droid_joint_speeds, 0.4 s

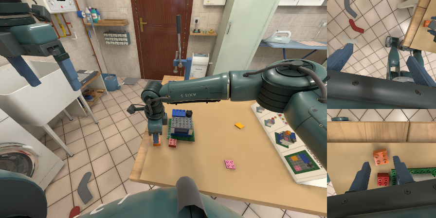R joints 98 -4 -108 83 -80 73 -20, 409 95 70, 0 1 -100, 97 23 1, 47. L joints -6 121 32 113 128 -98 36, 333 328 336, 0 0 -100, 0 -100 0, 110. Torso joints 371. Base. Camera 112 14 487, 74 12 -66, 16 -99 0

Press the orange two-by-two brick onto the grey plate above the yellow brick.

[-0.06, 0.00, -0.05, 0.02, -0.05, -0.06, 0.02, 0.57, 0.00, 0.00, 0.00, 0.00, 0.00, 0.00, 0.00, 0.00, 0.000, 0.000, 0.000, 0.000]
